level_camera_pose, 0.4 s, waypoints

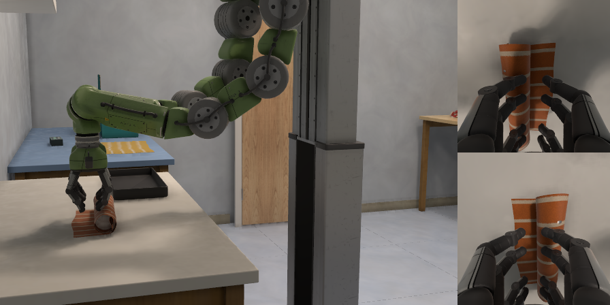R -378 346 1480, 1 100 0, 97 -1 24, 25, tips 18 -21 146, 18 20 146, -18 20 146, -18 -21 147. L -352 347 1369, 0 100 0, -97 0 -24, 25, tips 18 21 147, 18 -20 146, -18 -20 146, -18 21 147. Base. Camera 407, 0 15 99, 100 0 0
R405586620501600500597499524025t500500500i500500500m500500500r500500500 L412587592500600500403500476025t500500500i500500500m500500500r500500500 B500500500

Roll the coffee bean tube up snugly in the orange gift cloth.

R411582621500600500597500524026t500499500i500500501m500501500 L409588592500600500403500476026t500501500i500498501m500499500
